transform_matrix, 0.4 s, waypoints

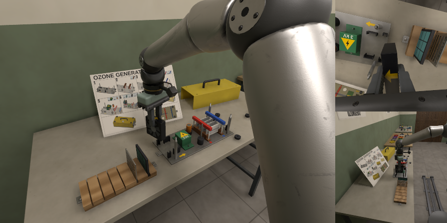R 604 -113 166, 0 0 -100, -30 95 0, 24. Base. Camera 135 119 511, 74 -45 -51, -53 -85 -1
matrix: -0.954 -0.299 0.000 0.604 -0.299 0.954 0.005 -0.113 -0.001 0.005 -1.000 0.166; gripper: 0.024
base: 0.000 0.000 0.000

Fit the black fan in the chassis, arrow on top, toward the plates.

matrix: -1.000 -0.015 -0.003 0.601 -0.015 1.000 -0.004 -0.177 0.003 -0.004 -1.000 0.120; gripper: 0.014
